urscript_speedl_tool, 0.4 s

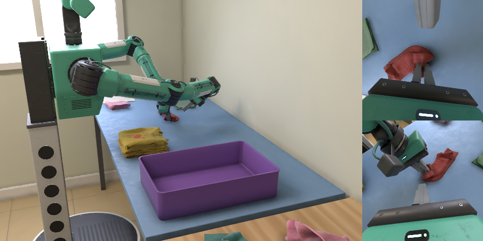R 10 658 1996, -71 69 17, 24 0 97, 0. L -80 721 2031, 19 90 39, -18 43 -89, 8. Base. Camera 740, -1 34 94, 100 2 0

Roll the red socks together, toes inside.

speedl(in_tool([0.000, 0.000, 0.000, 0.00, 0.00, 0.00]), a=5) # right
rq_move(254) # right
speedl(in_tool([0.001, -0.006, -0.008, -0.08, -0.02, -0.02]), a=5) # left
rq_move(241) # left
set_base([0.000, 0.000, 0.000])
